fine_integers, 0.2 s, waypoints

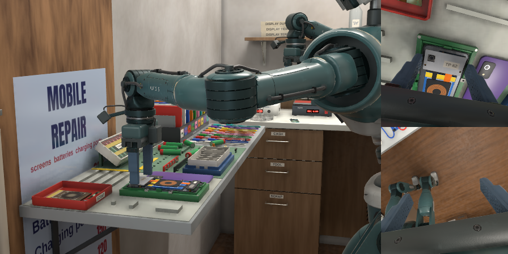R 346 -348 1101, 1 0 -100, 0 -100 0, 110. L 448 406 941, 0 1 -100, 26 -97 -1, 70. Base. Camera -188 1239 1230, 51 -84 -17, -86 -52 -1
34630,-34753,110123,-31389,-9,-192,11000,44789,40599,94081,-31080,-4131,-75,7043,0,0,0

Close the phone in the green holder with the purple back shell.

34618,-34766,110100,-31387,-7,-190,11000,44249,38613,95438,-31088,-4021,-78,7929,-3,1,1
